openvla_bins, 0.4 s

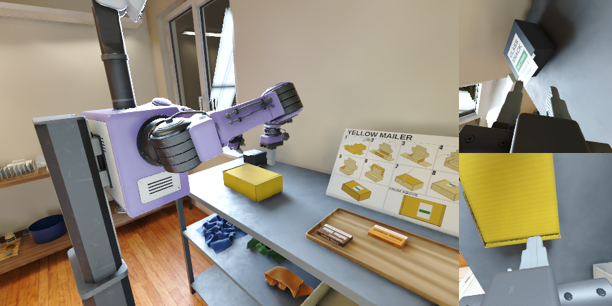R 184 39 977, 2 96 29, 81 -19 56, 0. L 70 -27 1271, 40 41 82, -25 91 -33, 36. Base. Camera 469, -8 -96 -27

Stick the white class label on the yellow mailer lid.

128 128 128 128 128 128 0 128 127 133 132 128 128 99 128 128 128
